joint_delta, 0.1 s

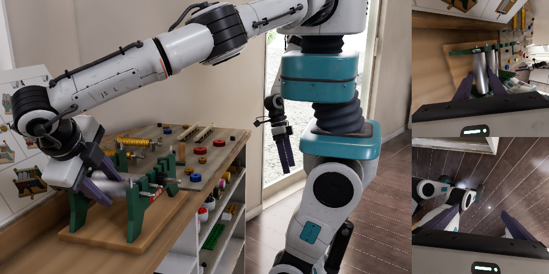R joints 54 57 -123 104 -111 40 -129, 165 -278 615, -30 14 -94, 4 -99 -16, 128. L joints 55 72 -77 38 133 -93 -38, 370 555 851, 6 -64 -77, 7 -76 64, 44. Torso joints 388. Base. Camera -92 1120 1175, 38 -88 -30, -92 -39 -2

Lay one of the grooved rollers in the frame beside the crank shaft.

L510497502484492485496500 B500500500
